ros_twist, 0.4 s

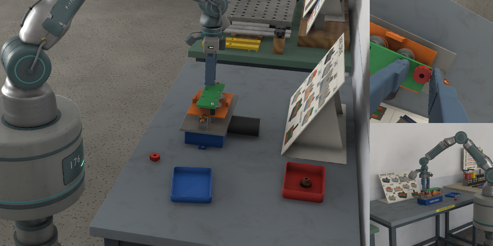R 490 365 147, 1 0 -100, -17 99 0, 40. Base. Camera 867 -1450 941, -22 86 -46, 97 25 2

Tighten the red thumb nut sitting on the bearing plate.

twist: {linear: {x: -0.027, y: -0.024, z: 0.000}, angular: {x: 0.00, y: 0.01, z: 2.21}}
gripper: {position: 0.040}
cmd_vel: {linear: {x: 0.000, y: 0.000}, angular: {z: 0.000}}
